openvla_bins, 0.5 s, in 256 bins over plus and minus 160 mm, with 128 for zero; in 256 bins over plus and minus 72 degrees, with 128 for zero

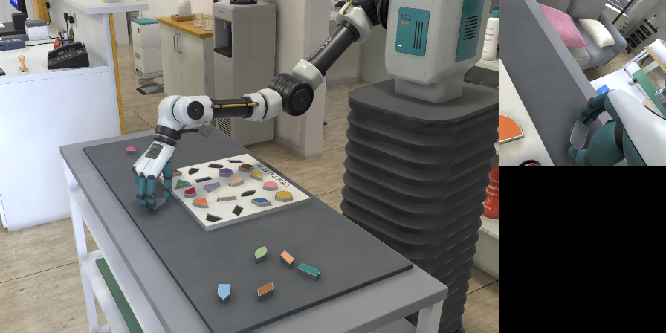R -221 82 1274, 0 91 41, -52 35 -78, 36, tips 15 20 124, 23 71 126, 7 71 125, -9 40 61, -21 40 55. Base. Camera 1426, 0 -91 -41

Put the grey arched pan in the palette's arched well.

133 104 128 128 135 131 57 128 125 129 129 129 128 127 129 129 127 129 124 128 129 126 128 128 128
